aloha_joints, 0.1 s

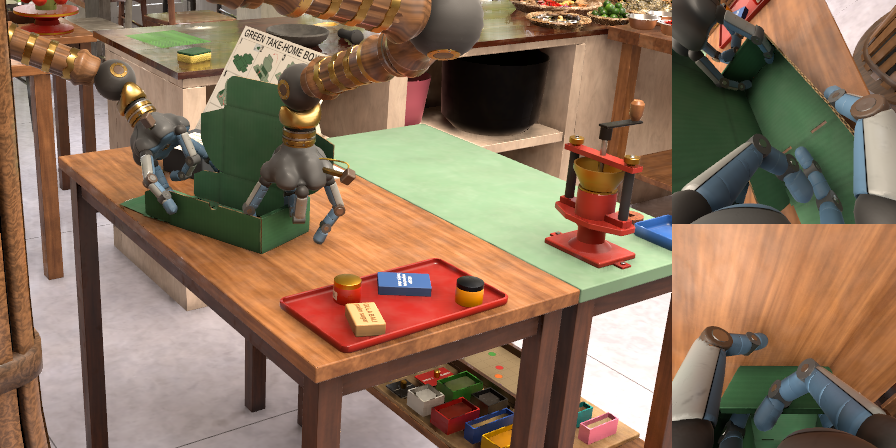R joints 25 78 -117 100 72 -65 -62, 580 -19 19, 0 2 -100, -81 59 1, 84, tips 0 -45 178, -26 0 110, 0 59 178, -59 -1 178. L joints 79 68 -121 107 106 -39 19, 548 216 50, 15 -73 -67, -98 -18 -2, 145, tips 0 87 183, -26 0 114, 0 -77 183, -40 -2 177. Torso joints 415. Base. Camera -630 -1225 724, 69 63 -37, 69 -73 4
[1.387, 1.187, -2.115, 1.865, 1.842, -0.679, 0.339, 0.74, 0.000, 0.087, 0.183, -0.026, 0.000, 0.114, 0.000, -0.077, 0.183, -0.040, -0.002, 0.177, 0.434, 1.365, -2.051, 1.751, 1.259, -1.126, -1.082, 0.43, 0.000, -0.045, 0.178, -0.026, 0.000, 0.110, 0.000, 0.059, 0.178, -0.059, -0.001, 0.178, 0.415, 0.000, 0.000, 0.000]

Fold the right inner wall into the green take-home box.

[1.390, 1.170, -2.108, 1.846, 1.861, -0.695, 0.306, 0.67, 0.000, 0.086, 0.183, -0.026, 0.000, 0.114, -0.003, -0.067, 0.183, -0.052, -0.007, 0.179, 0.416, 1.356, -2.062, 1.725, 1.256, -1.136, -1.077, 0.43, 0.000, -0.045, 0.178, -0.026, -0.001, 0.116, 0.004, 0.058, 0.180, -0.062, -0.003, 0.180, 0.413, 0.000, 0.000, 0.001]
